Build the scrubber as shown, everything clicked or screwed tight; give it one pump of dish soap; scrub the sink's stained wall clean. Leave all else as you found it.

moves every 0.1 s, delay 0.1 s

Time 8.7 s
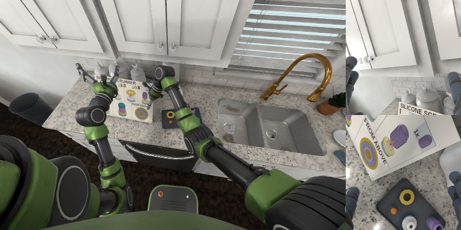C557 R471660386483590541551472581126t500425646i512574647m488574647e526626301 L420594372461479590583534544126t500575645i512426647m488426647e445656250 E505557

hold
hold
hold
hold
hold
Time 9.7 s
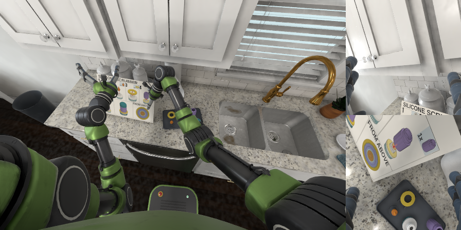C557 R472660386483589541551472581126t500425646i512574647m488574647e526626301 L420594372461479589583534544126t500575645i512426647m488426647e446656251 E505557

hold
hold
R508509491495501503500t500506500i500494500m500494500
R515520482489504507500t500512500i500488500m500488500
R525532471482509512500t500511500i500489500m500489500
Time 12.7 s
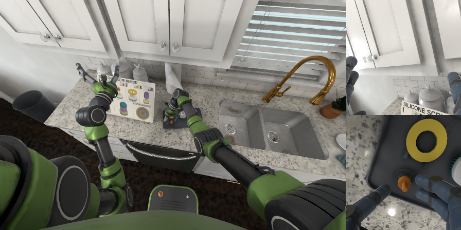C557 R497707372501600500583500555035t500473645i512525646m488525646e537630302 L420594372461479589583534544126t500575645i512426647m488426647e446656251 E505557

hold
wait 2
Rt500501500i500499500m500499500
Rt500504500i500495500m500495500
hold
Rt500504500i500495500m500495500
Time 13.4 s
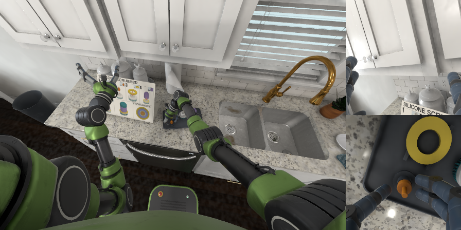C557 R497710373501600500583500555033t500474645i512524646m488524646e537629303 L420594372461479589583534544126t500575645i512426647m488426647e446656251 E505557

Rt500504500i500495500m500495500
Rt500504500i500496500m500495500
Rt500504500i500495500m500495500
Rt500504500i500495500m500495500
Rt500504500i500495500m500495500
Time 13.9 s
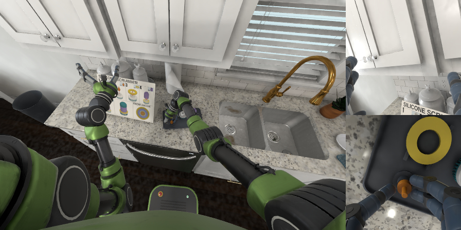C557 R497710373501600500583500555019t500481645i512517646m488517646e537629303 L420594372461479589583534544126t500575645i512426647m488426647e446656251 E505557

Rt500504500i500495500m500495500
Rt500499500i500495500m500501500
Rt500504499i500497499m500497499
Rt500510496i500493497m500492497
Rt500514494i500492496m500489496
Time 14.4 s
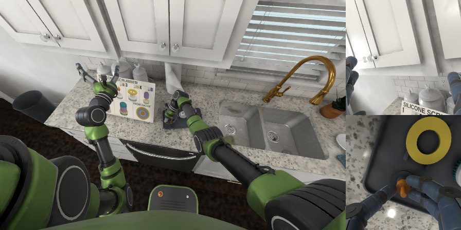C557 R497709373501600500583500555013t500483646i512513647m488514647e537629303 L420594372461479589583534544126t500575645i512426647m488426647e446656251 E505557

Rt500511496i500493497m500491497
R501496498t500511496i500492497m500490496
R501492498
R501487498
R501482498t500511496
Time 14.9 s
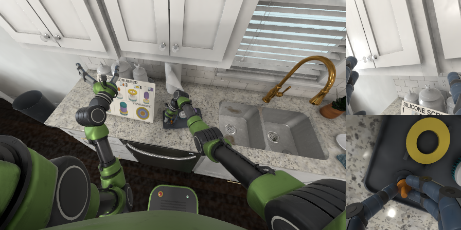C557 R497708373500600500583500555011t500484645i512512646m488513647e537629302 L420594372461479589583534544126t500575645i512426647m488426647e446656251 E505557

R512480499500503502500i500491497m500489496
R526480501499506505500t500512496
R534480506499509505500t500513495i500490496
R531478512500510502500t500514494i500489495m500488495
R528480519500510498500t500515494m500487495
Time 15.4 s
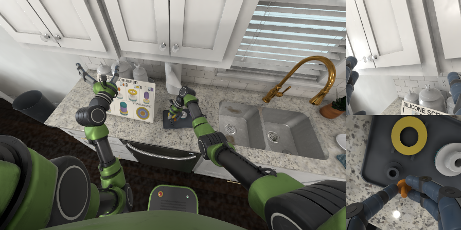C557 R505700374496600500587504549010t500485645i512512646m488513646e542633299 L420594372461479589583534544126t500575645i512426647m488426647e446656251 E505557

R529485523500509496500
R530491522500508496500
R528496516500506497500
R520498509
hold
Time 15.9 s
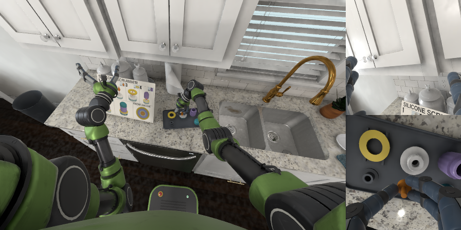C557 R517696382500600500592500539010t500485645i512512646m488513646e546630304 L420594372461479589583534544126t500575645i512426647m488426647e446656251 E505557

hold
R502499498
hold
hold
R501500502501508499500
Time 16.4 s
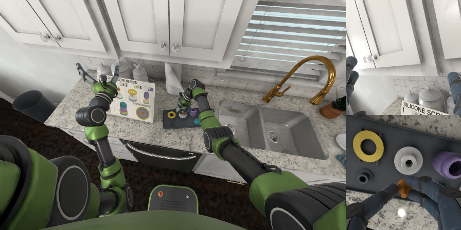C557 R518695383501600500592500538010t500485645i512512646m488513646e547630305 L420594372461479589583534544126t500575645i512426647m488426647e446656251 E505557

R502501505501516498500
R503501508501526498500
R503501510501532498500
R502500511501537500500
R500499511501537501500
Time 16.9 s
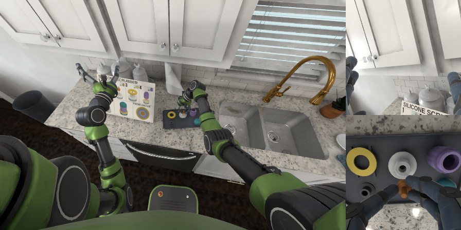C557 R519696386503600500600497508010t500485645i512512646m488513646e547631303 L420594372461479589583534544126t500575645i512426647m488426647e446656251 E505557

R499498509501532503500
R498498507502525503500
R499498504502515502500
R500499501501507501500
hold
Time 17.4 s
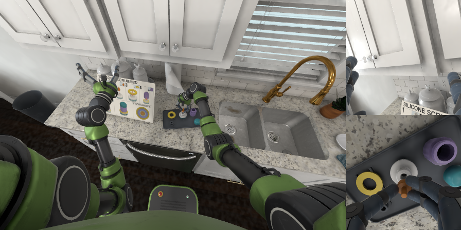C557 R519696390500600500595500470010t500485645i512512646m488513646e548635299 L420594372461479589583534544126t500575645i512426647m488426647e446656251 E505557

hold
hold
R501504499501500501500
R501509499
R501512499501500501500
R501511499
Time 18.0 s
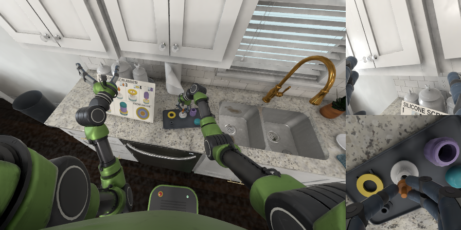C557 R519698390499600501595501469010t500485645i512512646m488513646e548635298 L420594372461479589583534544126t500575645i512426647m488426647e446656251 E505557

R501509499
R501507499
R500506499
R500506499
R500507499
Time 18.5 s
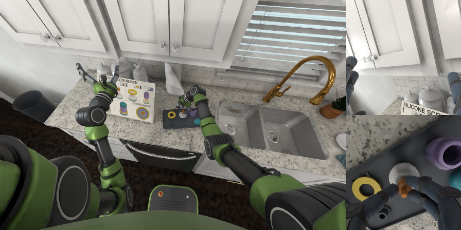C557 R519702390499600501595501469010t500485645i512511646m488513646e548635299 L420594372461479589583534544126t500575645i512426647m488426647e446656251 E505557

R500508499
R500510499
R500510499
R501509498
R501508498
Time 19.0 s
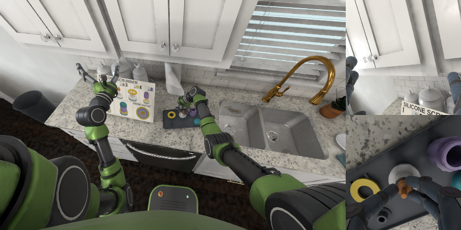C557 R519704391499600502595502469010t500485645i512511646m488513646e548634300 L420594373461479589583534544126t500575645i512426647m488426647e446656252 E505557

hold
hold
R500502498t500511496i500492497m500490497
R500498498t500504499i500497499m500497499
R500497499t500499500i500501500m500501500
R500496499t500498500i500502500m500502500
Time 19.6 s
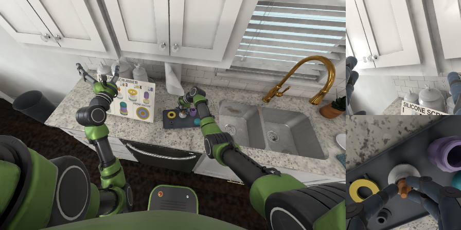C557 R519704391499600502595501469011t500484645i512512646m488513646e548634300 L420594373461479589583534544126t500575645i512426647m488426647e446656252 E505557

R500493498t500497500i500503500m500503500
R500491498t500497500
R500492498i500502500
Rt500499500i500503500m500502500
Ri500503500m500502500
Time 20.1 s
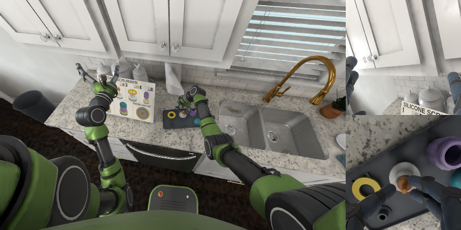C557 R519702390499600502595501469018t500480645i512515646m488517646e548635299 L420594372461479589583534544126t500575645i512426647m488426647e446656251 E505557

Ri500503500m500502500
Rm500502500
Rt500499500
Rt500504500i500496500m500495500
Rm500495500
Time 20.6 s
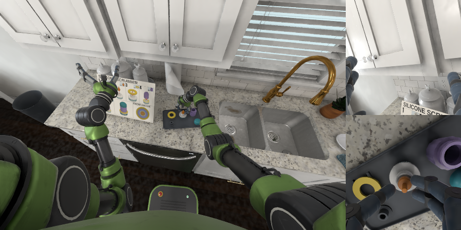C557 R519702390499600501595501469022t500480645i512519646m488519646e548635299 L420594372461479589583534544126t500575645i512426647m488426647e446656251 E505557

Rt500504500
R500500499t500504500i500496500m500495500
Rt500504500i500496500
Rt500500501i500501500m500499500
Rt500504499i500497499m500497499
